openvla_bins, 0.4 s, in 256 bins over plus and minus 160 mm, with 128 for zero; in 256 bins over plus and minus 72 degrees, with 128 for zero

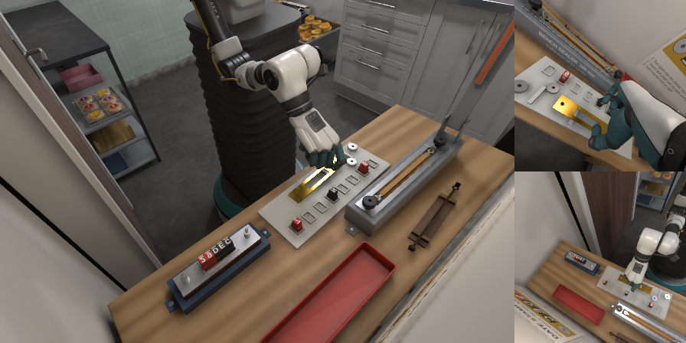R 147 -21 663, 8 68 73, 65 52 -55, 28, tips 16 17 106, 16 77 107, 6 43 75, -10 40 66, -22 39 60. Base. Camera 551, -8 -68 -73

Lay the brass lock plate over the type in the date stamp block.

132 153 155 132 132 124 74 128 128 128 128 128 128 128 128 128 128 128 128 128 128 128 128 128 128
